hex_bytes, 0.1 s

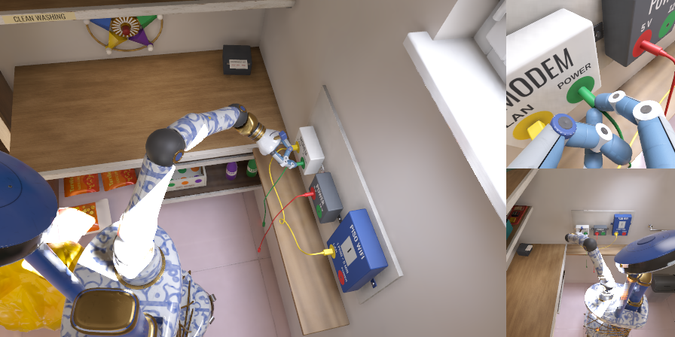R 267 1161 733, 82 48 -32, -57 56 -60, 19, tips 0 29 102, 11 7 145, -6 8 143. Base. Camera 2236, 10 85 51, 99 -11 0

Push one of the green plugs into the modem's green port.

800800800800800800F9B800800800800800800800800800800800800
